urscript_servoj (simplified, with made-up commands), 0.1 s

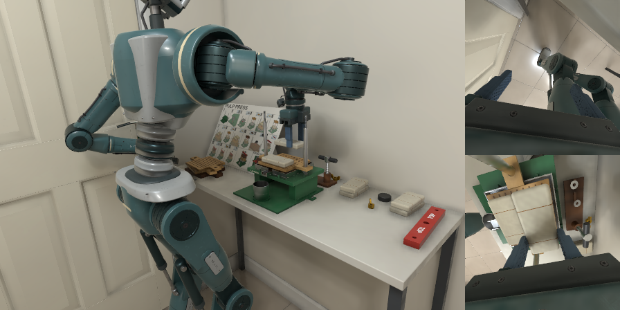R joints 78 39 -88 106 -101 88 -23, 433 -141 949, 0 -1 -100, 100 0 0, 54. L joints -49 19 3 124 -159 76 -156, 119 270 716, -3 -11 -99, 29 -95 9, 110. Torso joints 452. Base. Camera -377 -803 1239, 59 75 -30, 77 -63 -7
right: servoj([1.3597, 0.6765, -1.5340, 1.8466, -1.7587, 1.5304, -0.3982])
right: rq_move(131)
left: servoj([-0.8489, 0.3328, 0.0439, 2.1705, -2.7675, 1.3243, -2.7218])
left: rq_move(0)
set_torso([0.452])
set_base([0.000, 0.000, 0.0000])

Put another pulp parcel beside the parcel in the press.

right: servoj([1.3165, 0.6680, -1.5606, 1.8253, -1.8076, 1.4873, -0.4109])
right: rq_move(136)
